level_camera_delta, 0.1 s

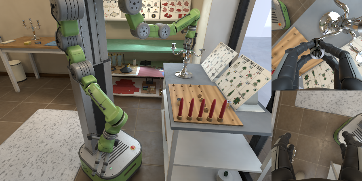R -180 667 512, -38 92 -13, -15 8 99, 126, tips 18 -74 147, 18 74 147, -18 74 147, -18 -74 147. L 434 365 1344, -1 100 4, 73 -2 68, 12, tips 19 15 146, 18 -14 147, -18 -16 145, -18 17 146. Base. Camera 1379, 0 49 87, 100 1 0

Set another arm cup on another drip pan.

R500500500500500500500t500500500i500500500m500500500r500500500 L500499500501443497516t499506500i500491499m500492501r500506500 B500500500
